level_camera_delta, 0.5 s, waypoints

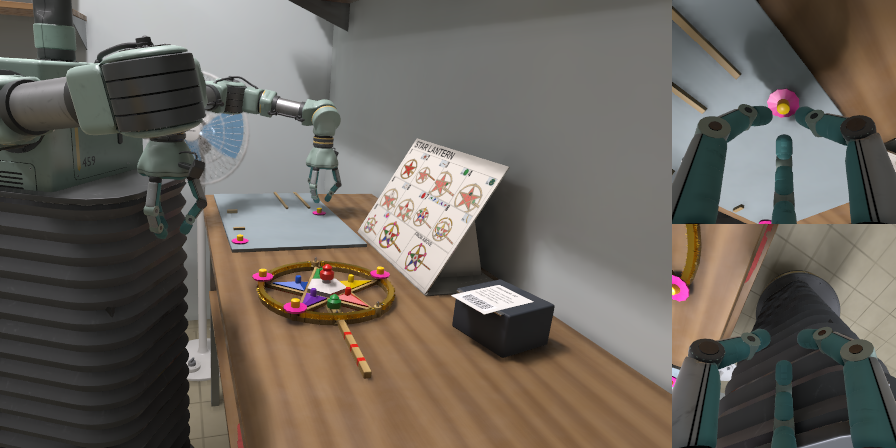R -271 269 846, 0 100 0, -96 0 -28, 31, tips 0 -24 147, 20 12 146, -21 12 146. L -26 354 1493, 0 100 0, 99 1 11, 27, tips 0 21 146, 18 -11 147, -19 -10 147. Base. Camera 418, 2 28 96, 100 -6 0

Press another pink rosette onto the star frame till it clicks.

R500500500500501500499i500500500m500500500 L500508502500500500501t500500500i499501499m500500499 B500500500
